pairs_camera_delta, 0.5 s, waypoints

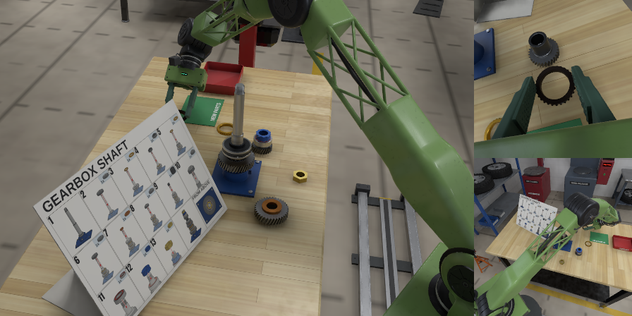R -170 -124 1539, -22 95 -22, -97 -18 18, 53. Base. Camera 1772, 4 -80 -60

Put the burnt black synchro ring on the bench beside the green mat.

position x=-4 y=+42 z=+33 rotation rx=+0.2 ry=+0.1 rz=+0.0 grip=-10 | base forward=+0 left=+0 turn_left=+0.0
